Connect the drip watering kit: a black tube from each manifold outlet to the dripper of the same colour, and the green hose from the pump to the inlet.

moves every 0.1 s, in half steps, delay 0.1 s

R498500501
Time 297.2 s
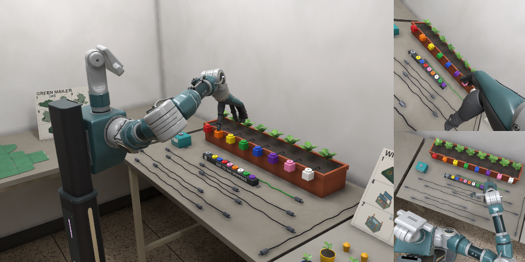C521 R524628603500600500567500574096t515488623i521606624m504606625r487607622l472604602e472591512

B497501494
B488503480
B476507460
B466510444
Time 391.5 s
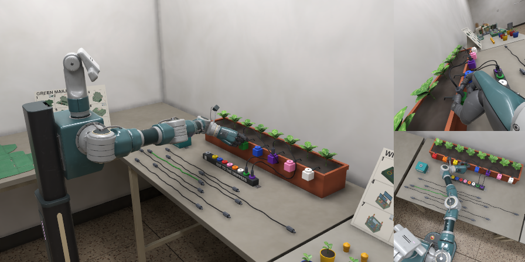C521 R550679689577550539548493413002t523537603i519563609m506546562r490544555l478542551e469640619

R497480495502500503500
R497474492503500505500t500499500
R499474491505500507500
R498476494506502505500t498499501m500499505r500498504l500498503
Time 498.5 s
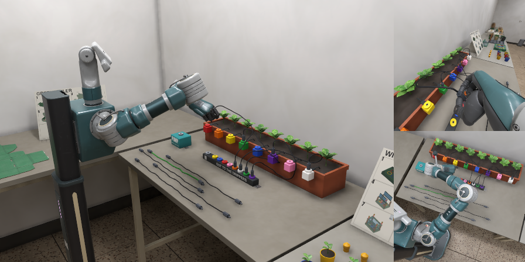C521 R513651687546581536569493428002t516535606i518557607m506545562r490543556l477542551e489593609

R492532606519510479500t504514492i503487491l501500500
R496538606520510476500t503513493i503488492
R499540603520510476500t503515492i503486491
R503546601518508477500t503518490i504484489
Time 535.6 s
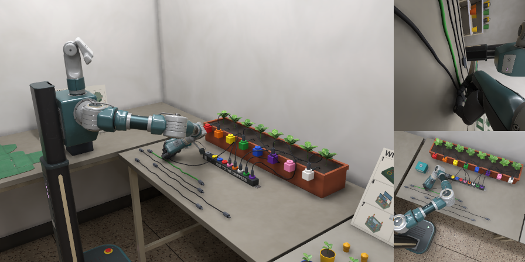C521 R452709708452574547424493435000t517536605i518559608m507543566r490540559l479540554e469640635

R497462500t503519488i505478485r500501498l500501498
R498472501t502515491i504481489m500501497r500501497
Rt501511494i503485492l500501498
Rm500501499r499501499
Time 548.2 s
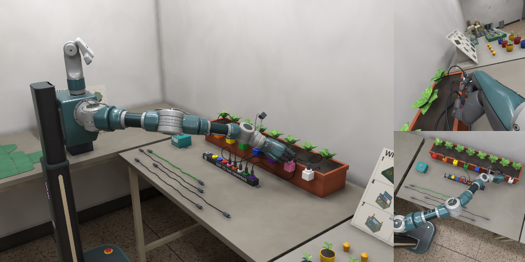C521 R592673624577554534541500409010t517529606i518565608m507543574r490540566l478539560e466627613

Ri500495500
Ri501495500
hold
Rt500501500i500498500
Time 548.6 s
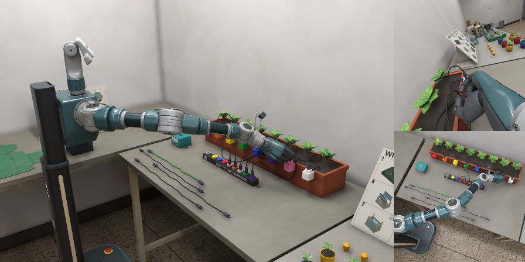C521 R592672625577554534541500409003t517534606i518560608m507543574r490540566l478539560e466627613

R496500501t500502500
R496506501t500499499i500498499
R495514503t501505497i502493496m500500498r500500498l501500498
R493520505t500499500i500499500m500500501r500500501l501500500
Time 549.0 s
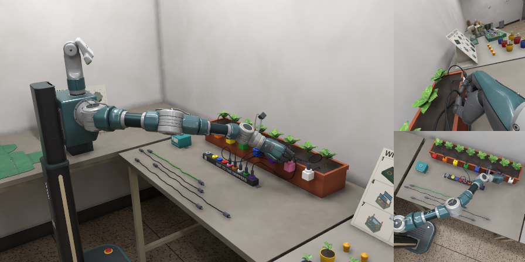C521 R592673625577554534541500409000t518535605i519557607m507543574r490540566l478539560e466627613

R493526507t500504499i501497499m500500499r500500499l500500499
R493536507t500507498i501494498m500500497r500500497l500500498
R496546508t500507497r500500497l501500497
R497554510500500503500m500500497r500500497l501501497
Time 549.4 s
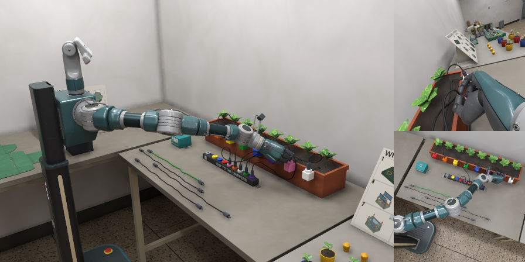C521 R591674625578553534540499408000t519537604i521555605m507543571r490540564l479539558e466629614

R497554510t499505498i499494499m500500497r500500497l501501498
Rm500500497l500500498
Rt498506498i499493499m500500497r500500497l500500498
Rt498507498i500492499m500500497l500500498
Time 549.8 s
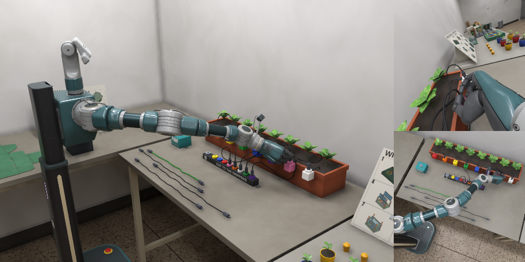C521 R591674625579552533539499408000t520538604i520556604m507543568r490540560l479540555e467630615

Rt499508497m500500497r500501497l500501498
R498544511t499506498i501493499m500500499r500500499l500500499
R500530510t498500501i499499502m500500503r500500502l500500502
R499516508t497494503i498506503m500500506r500499504l500499504
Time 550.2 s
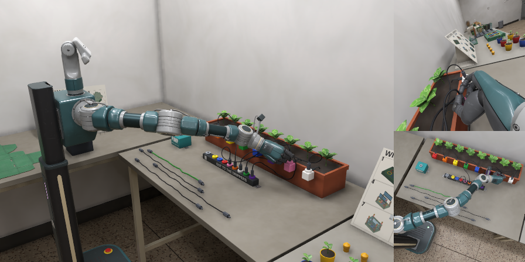C521 R591674625578553533540499408000t520538604i520556604m507543565r490540558l479540553e467630615

R499500506t497491503i497509504m500500506e498486494
R500492503t497490503i497510504m500500506r500500502
R499490498t497491502i498510504m500500502r500500502l500500502
R497490500t499498500i498508503m500500502
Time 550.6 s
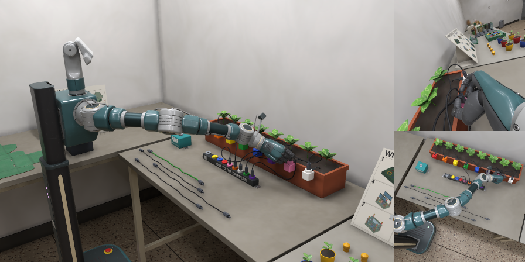C521 R592674625577554534540500409009t517529607i518563607m507543573r491540562l478539556e466627614

Rt500501500i499502501m500500501r500500502
Ri500498500r500500502l501500502
Ri501496499
Rr500500502
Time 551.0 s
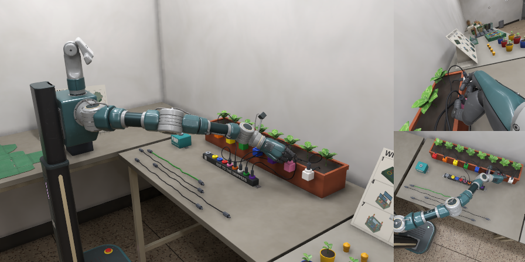C521 R592673625577554534540500408011t517528607i517567609m507543574r491540565l479539559e466627613

Rt500502500i500497500
R493496500t500503500i500495500
R493494500t500503500i500495500
Rt501503500i501494500
Rt500503500
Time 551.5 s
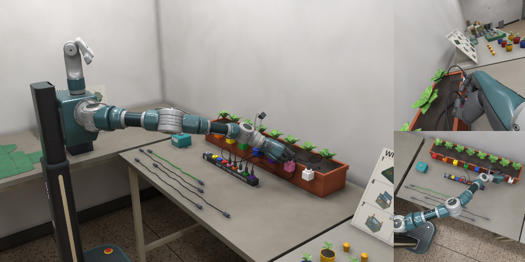C521 R592672625577554534540500408006t517531607i518561608m507543574r491540566l479539559e466626613

hold
Rt500503500
R496502501t500499499i500499499
R496506501t501503497i501495497m500500499r499501498l500500499
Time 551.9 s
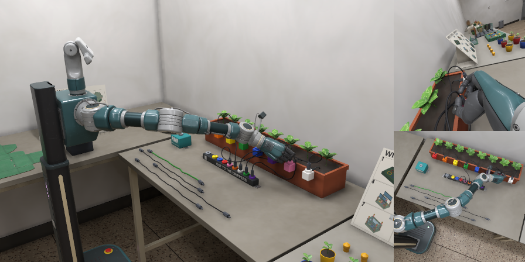C521 R592672625577554534540500408001t517534607i519558608m507543574r491540566l479539559e466626613

R494514502t500500499i500500499m499500501r499501500l500500501
R493520505t500503498i500497498m500500499r500501499l500500499
R493526507t499500502i499503502m500500501r500500501l500500501
R496536508t499499502i499502502
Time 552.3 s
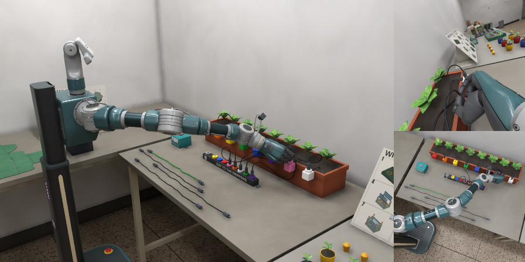C521 R591674625578553534540500408000t518536604i519555606m506543574r490540565l479539559e466627613

R496546508t499502500i500499501m500501500r500500499l500500499
R497556510t499504499i500496500m500500497r500500497l500500497
Rt499507497i500494499l501500497
R498554511t499508497i501492499m500500497r500500497l501501497
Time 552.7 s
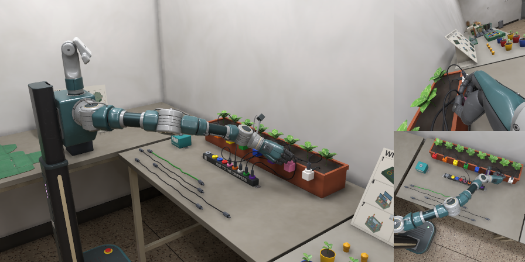C521 R591674625579552533540499408000t520537604i520556604m507544573r490540564l479539558e467629615

Rt499509496i501491498m500500497r500500497
Rt498510496m500500497l500500498
R500550514t497511495i501491499m500500497r500500497l500500498
Rm500500497l500500498
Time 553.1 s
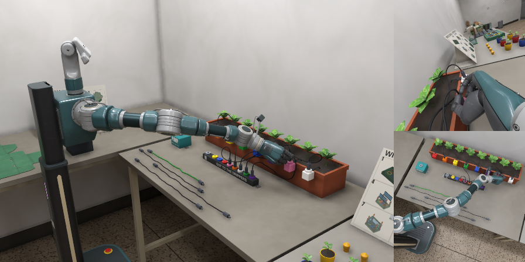C521 R591675624578552533539499408000t522537604i520555602m507543569r490540561l479540555e467630615

Rm500500497r500501497l500501498
R502550513m500500497l500501498
R502554510m500500497r500501498l500501498
R502556510m500501498r500501498
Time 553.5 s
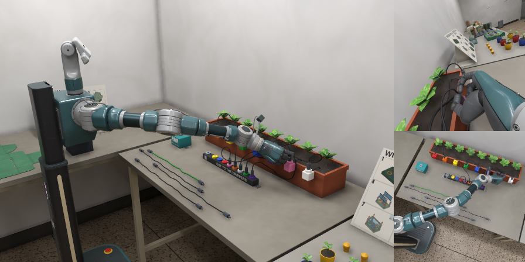C521 R591675625578552533540500408000t524538604i523555603m507543565r490541558l478541553e467630616

hold
hold
R503542508t497508496i497492500r499501500
R503528505t496502499i496498503m500500504r500499502l500500501
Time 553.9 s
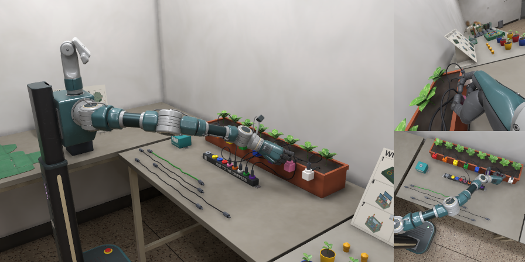C521 R591675625579552533539500408000t524538604i523555603m507544563r490542556l478541551e467630616

R502508503t495494502i496505504m500501507r500499505l501498505
R495496503t495491502i497509505m500501508r500498509l501497506
R495490503t495491502i497511505m500500506l501498506
R497488502t496491502i497511504m500499504l500500504
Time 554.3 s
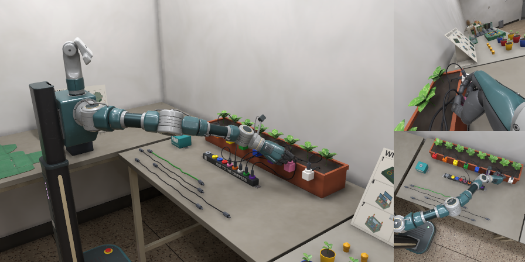C521 R591675625577554534540500408001t520535605i519557605m507545570r490540561l479539555e466629614

R497484500t499497500i498505501m500499503l500500502
R494480499t501500500i500500499
hold
Ri500498500
